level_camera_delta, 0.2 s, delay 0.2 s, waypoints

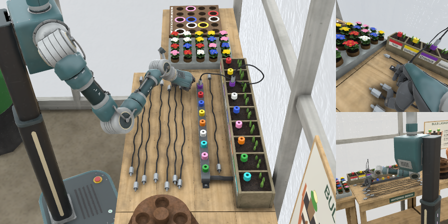R 28 1168 1476, -5 92 38, 99 0 12, 14, tips 17 26 107, 17 68 107, 6 43 74, -10 40 66, -21 39 59. Base. Camera 1192, -2 67 74, 100 3 0

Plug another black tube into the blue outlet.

R500517505500498501500t500500500i500500500m500500500r500500500l500500500 B500500500
